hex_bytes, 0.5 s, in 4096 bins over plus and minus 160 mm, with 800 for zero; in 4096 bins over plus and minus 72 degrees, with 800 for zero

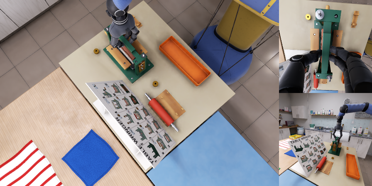R -93 914 481, 0 100 0, 77 0 64, 16, tips 0 -19 176, 15 19 178, -15 19 178. Base. Camera 1107, -3 97 25, 100 3 0

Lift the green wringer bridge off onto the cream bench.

8037FA784800800800FEF800800800800800800800800800800800800
